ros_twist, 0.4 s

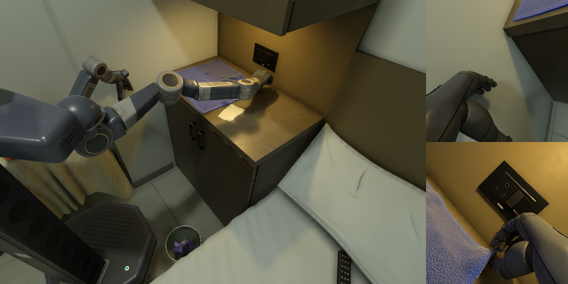R 660 -725 830, 53 -34 -78, 76 -23 61, 12, tips 15 36 123, 21 62 125, 4 63 125, -12 62 122, -28 63 110. L 530 -75 799, 0 0 -100, -100 0 0, 96, tips 15 12 123, 21 -106 124, 4 -106 125, -13 -107 122, -28 -104 102. Camera -321 -631 1417, 69 10 -72, 14 -99 0

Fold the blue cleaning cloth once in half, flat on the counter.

right_twist: {linear: {x: -0.044, y: 0.005, z: 0.108}, angular: {x: 0.00, y: 0.00, z: 0.00}}
right_gripper: {position: 0.030}
right_thumb: {thumb_x: 0.001, thumb_y: -0.007, thumb_z: 0.001}
right_index: {index_x: 0.000, index_y: 0.005, index_z: -0.001}
right_middle: {middle_x: 0.000, middle_y: 0.007, middle_z: -0.001}
right_ring: {ring_x: 0.000, ring_y: 0.005, ring_z: 0.000}
right_little: {little_x: 0.000, little_y: 0.007, little_z: 0.000}
left_twist: {linear: {x: 0.000, y: 0.000, z: 0.000}, angular: {x: 0.00, y: 0.00, z: 0.00}}
left_gripper: {position: 0.096}
left_thumb: {thumb_x: 0.000, thumb_y: 0.000, thumb_z: 0.000}
left_index: {index_x: 0.000, index_y: 0.000, index_z: 0.000}
left_middle: {middle_x: 0.000, middle_y: 0.000, middle_z: 0.000}
left_ring: {ring_x: 0.000, ring_y: 0.000, ring_z: 0.000}
left_little: {little_x: 0.000, little_y: 0.000, little_z: 0.000}
